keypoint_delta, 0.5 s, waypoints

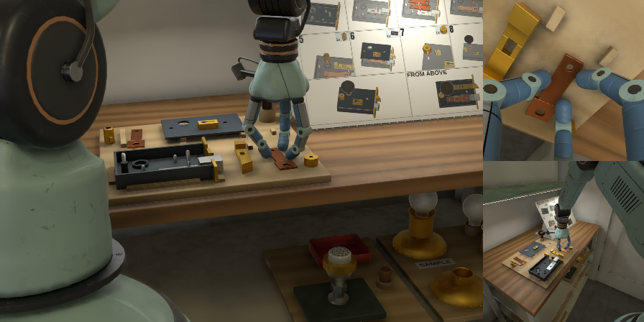R 51 397 1025, 0 100 0, 96 0 27, 29, tips 0 -23 147, 20 11 146, -19 11 146. Base. Camera 424, -1 38 93, 100 3 0

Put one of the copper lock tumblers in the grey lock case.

R500501499510499504489499499t500505500i495497500m505497500 B500500500
